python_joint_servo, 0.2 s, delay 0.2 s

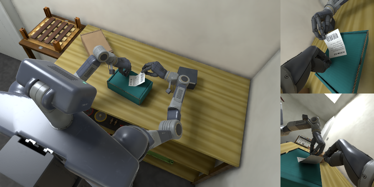R joints 25 56 -50 39 132 -84 -89, 582 -56 132, -5 82 -57, 11 57 82, 0, tips 13 42 124, 21 48 125, 5 49 125, -13 47 122, -27 49 109. L joints 12 41 -31 90 36 -85 -17, 543 43 88, 4 -4 -100, -69 72 -6, 0, tips 14 -44 123, 22 -49 125, 4 -49 124, -12 -51 122, -28 -53 110. Torso joints 544. Base. Camera -114 -290 1053, 50 17 -85, 42 -91 7
right.servo_j([0.432, 0.983, -0.868, 0.686, 2.309, -1.468, -1.546])
right.gripper.move(0.000)
right.move_thumb(0.013, 0.042, 0.124)
right.move_index(0.021, 0.048, 0.125)
right.move_middle(0.005, 0.049, 0.125)
right.move_ring(-0.013, 0.047, 0.122)
right.move_little(-0.027, 0.049, 0.109)
left.servo_j([0.209, 0.707, -0.542, 1.573, 0.636, -1.487, -0.291])
left.gripper.move(0.000)
left.move_thumb(0.014, -0.044, 0.123)
left.move_index(0.022, -0.049, 0.125)
left.move_middle(0.004, -0.049, 0.124)
left.move_ring(-0.012, -0.051, 0.122)
left.move_little(-0.028, -0.053, 0.110)
torso.move(0.544)
base.move(0.000, 0.000, 0.000)

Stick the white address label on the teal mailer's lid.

right.servo_j([0.439, 0.994, -0.905, 0.688, 2.344, -1.456, -1.550])
right.move_thumb(0.016, 0.059, 0.117)
right.move_index(0.019, 0.036, 0.120)
right.move_middle(0.005, 0.043, 0.122)
right.move_little(-0.028, 0.049, 0.109)
left.servo_j([0.207, 0.698, -0.546, 1.560, 0.633, -1.479, -0.296])
left.move_thumb(0.018, -0.062, 0.116)
left.move_index(0.020, -0.039, 0.120)
left.move_middle(0.004, -0.045, 0.122)
